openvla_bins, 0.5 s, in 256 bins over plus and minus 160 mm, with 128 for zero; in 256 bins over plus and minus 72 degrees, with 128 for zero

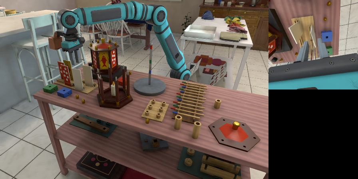R -323 -152 1007, 1 86 51, -39 47 -79, 26. Camera 1336, 0 -86 -51

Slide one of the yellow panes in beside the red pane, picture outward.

126 138 134 128 127 127 60
